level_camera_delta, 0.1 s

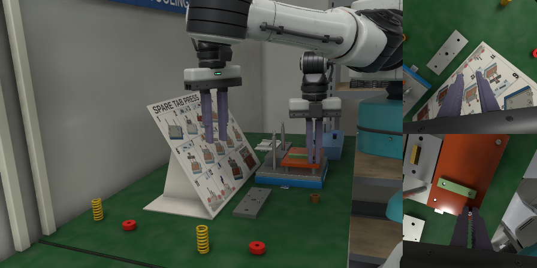R 292 294 931, 0 100 0, 98 0 -21, 7. L 24 193 829, 0 100 0, -89 0 -45, 26. Base. Camera 370, -1 22 98, 100 6 0

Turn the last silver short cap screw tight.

R500500500500500500493 L500500500 B500500500
